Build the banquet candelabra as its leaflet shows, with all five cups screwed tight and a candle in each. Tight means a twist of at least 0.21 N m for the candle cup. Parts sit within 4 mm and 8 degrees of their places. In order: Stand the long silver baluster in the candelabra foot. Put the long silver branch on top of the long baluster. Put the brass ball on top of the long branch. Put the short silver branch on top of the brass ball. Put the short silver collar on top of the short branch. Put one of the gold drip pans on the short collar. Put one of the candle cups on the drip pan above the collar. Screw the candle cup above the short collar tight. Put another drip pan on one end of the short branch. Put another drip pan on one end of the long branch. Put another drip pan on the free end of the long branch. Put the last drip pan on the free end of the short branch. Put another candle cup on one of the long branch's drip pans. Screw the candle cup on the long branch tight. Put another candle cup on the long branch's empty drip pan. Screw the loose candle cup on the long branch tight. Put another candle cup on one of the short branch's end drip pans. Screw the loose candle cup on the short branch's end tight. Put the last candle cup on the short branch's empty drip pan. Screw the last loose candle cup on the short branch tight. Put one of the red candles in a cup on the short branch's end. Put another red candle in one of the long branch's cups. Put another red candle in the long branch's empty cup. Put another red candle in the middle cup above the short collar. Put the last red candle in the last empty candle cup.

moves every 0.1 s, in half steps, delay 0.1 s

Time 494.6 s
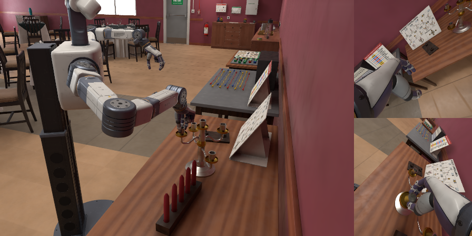C523 R508635528500600500556500583021t515530624i523566625m506565625r491540559l479539553e458581434 L468599675500600500403500524055t515488625i524418625m506418626r490460566l479461559e364553694

R502500501500592500500t502516495i499493498m500492497
R502500501500600500500t502514496m500493497r499501499l500501499
R502500501500602500500t502513497i499494499m500494498r499501499l500501499
R502500501498606499500e571534571
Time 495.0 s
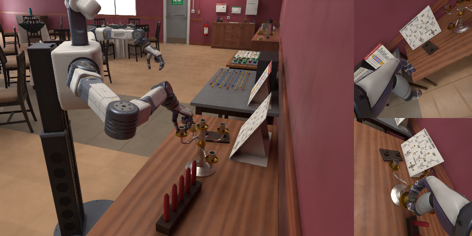C523 R508634528500600501595500530022t514529624i523566625m506565625r490541558l479541552e464587441 L468599675500600500403500524055t515488625i524418625m506418626r490460566l479461559e364553694

R502500501498592499500t503516496m500493498r500501499l500501499
R503500499497572501500t503515496i499494498r500501499
R503500499497546501500t503514496i499495498m500494498
Rt503513496m500495498r500502499
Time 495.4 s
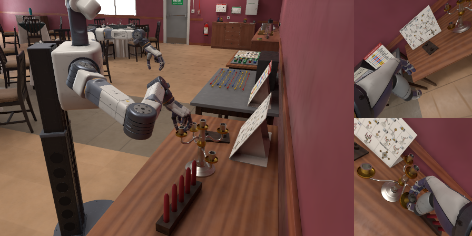C523 R508634528500600501596500472022t514528624i523566625m506565625r490542556l478542551e474592452 L468599675500600500403500524055t515488625i524418625m506418626r490460566l479461559e364553694

Rt503512497i499496499
Rt504513497
Rt504516496i499495499m500494498
R501500498499496502500t503512497i499496499m500495498
R503500499499482502500t501503500i500499500m500499500
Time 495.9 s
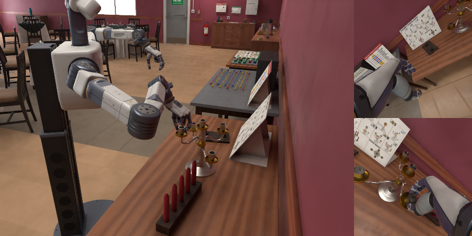C523 R508634528501600501595500468023t514528624i523566625m506565625r490543556l478542551e475592453 L468599675500600500403500524055t515488625i524418625m506418626r490460566l479461559e364553694

R503500499499462502500t500498500i500501500m500501500
R503500499498436499500t499497500i500504500m500504500
R501500498498418499500t499496500i500505500m500505500
R499502497500410500500i500503500e441462437
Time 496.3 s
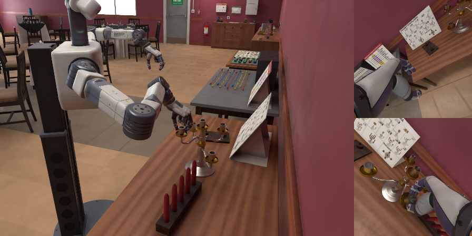C523 R508634529500600500600500502029t514524625i523568625m506568625r490543556l478542551e467588444 L468599675500600500403500524055t515488625i524418625m506418626r490460566l479461559e364553694

R498500499502414501500t500498499
R498500499502430501500m500502500r500498504l500499503
R500500500500450500500t501499500i500501500
R501500498500472500500r500498507l501498506
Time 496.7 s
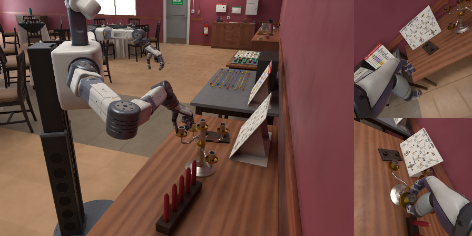C523 R508634528500600500584500554034t514522624i523570625m506571625r490542558l478541552e460583436 L468599675500600500403500524055t515488625i524418625m506418626r490460566l479461559e364553694

Rr500500504l500499503
Rt501500500r500500504
Rt501505500i500496500m500495500r500499504l500499504
hold
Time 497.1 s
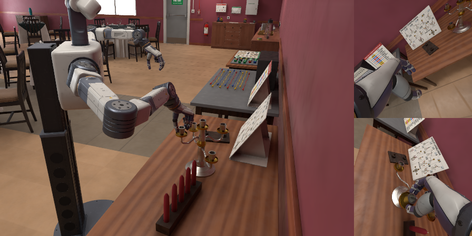C523 R508634528500600500580500561035t515522624i523571625m506572625r490541563l478540556e459583435 L468599675500600500403500524055t515488625i524418625m506418626r490460566l479461559e364553694

Rt500505500m500495500
Rt500504500i500496500m500495500
Rt500499500m500495500
Ri500499500m500498500
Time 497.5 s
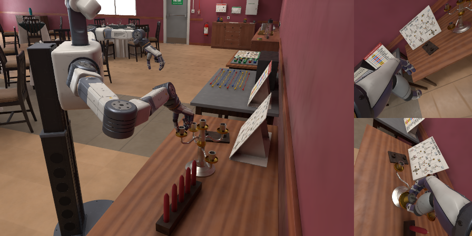C523 R508634528500600500580500561026t515525625i524566625m506565626r490540566l478539560e459583435 L468599675500600500403500524055t515488625i524418625m506418626r490460566l479461559e364553694

Rt501513497i499496499m500495498r500500499l501501499
Rt502526492i499490497m500490495r500500497l501500497
R500500500500504500500t503533487i498485495m499485493l501500497
R499500502500520500500t504531488r500500497l501500497
R501500503500540500500i498484495m500484493r500500497l501500497
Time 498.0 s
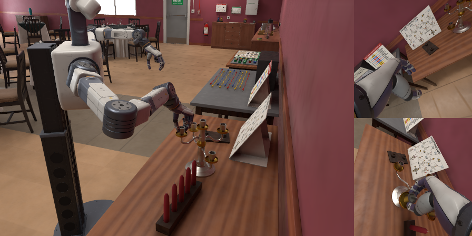C523 R508634528500600500583500556021t514529624i523566625m505564625r490540563l479539557e459583436 L468599675500600500403500524055t515488625i524418625m506418626r490460566l479461559e364553694

R501500503500564500500r500500497
R501500503500582500500t506530488r500500497l500500498
R501500503500590500500e560526561
R501500503500588500500t508531488i497486495r500501497l500500498
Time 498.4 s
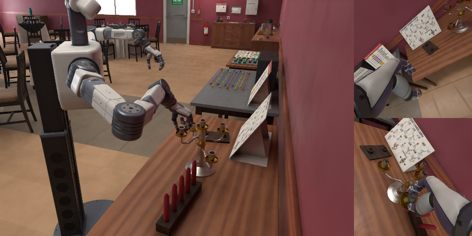C523 R508634528500600500600500506021t511529624i524564625m507564625r491540560l479539554e468588444 L468599675500600500403500524055t515488625i524418625m506418626r490460566l479461559e364553694

R501500503498572499500
R502500501498552499500t512531488m498484493l500501498
R502500501500528500500t514531488r499501499
hold
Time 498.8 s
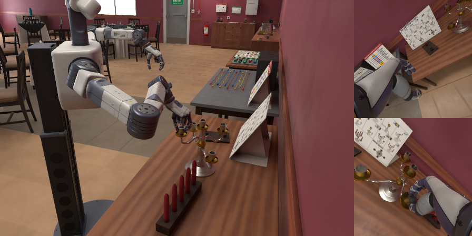C523 R508634529500600500595500469020t508529623i524563625m506564625r490541557l479540552e475592453 L468599675500600500403500524055t515488625i524418625m506418626r490460566l479461559e364553694

Rt516531488r499501499l500501499
hold
Rt515530489r500501499
Rt508515496i499494498m500493497
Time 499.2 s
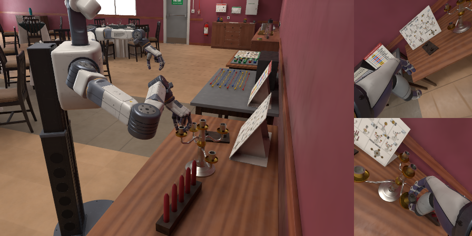C523 R508634528500600500595500468020t509529624i524563625m506564625r490542556l478541551e475592453 L468599675500600500403500524055t515488625i524418625m506418626r490460566l479461559e364553694

Rt499500500i500501500m500501500r500500501l500499501
Rt500498500i500502500m500502500r500499501
Rt500496500i500504500m500504500
Rt503493500i500508500m500507500r500500502l501500502
Rt506494500r500500504
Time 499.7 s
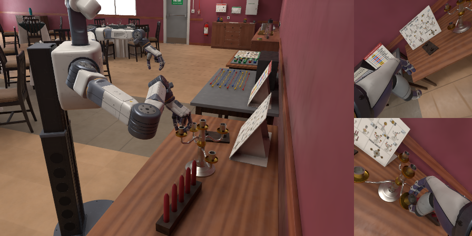C523 R508634529500600500595500468028t508525624i525567625m506567625r490541557l478540552e475592454 L468599675500600500403500524055t515488625i524418625m506418626r490460566l479461559e364553694

Rt506497500i499503500r500499503l501499505
Ri499500501m500501500r500499506l500499503
R500500500500488500500t502501501
R498500499500468500500r500501503l500500502
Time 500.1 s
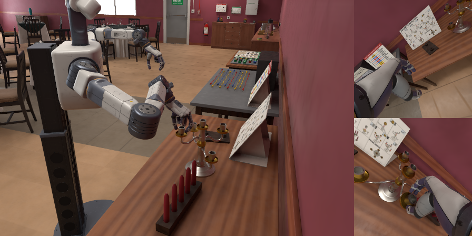C523 R508634529500600500595500468037t514520624i524572625m506572625r490540563l479539556e475592453 L468599675500600500403500524055t515488625i524418625m506418626r490460566l479461559e364553694

R499500497499440502500r500500502
R499500497500416500500e444464432
R499498497501416498500l500500502
R498498499501430498500
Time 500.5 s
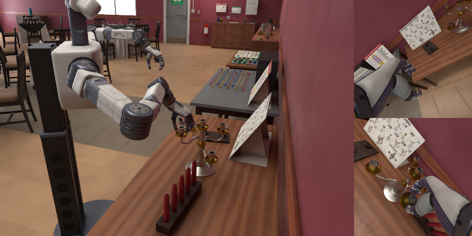C523 R508634528500600500599500514036t514521625i524571626m506572625r490540566l478539558e465586441 L468599675500600500403500524055t515488625i524418625m506418626r490460566l479461559e364552694

R500500500500456500500
hold
R500500500502496501500l501500500
Rt501503500i500498500m500499500
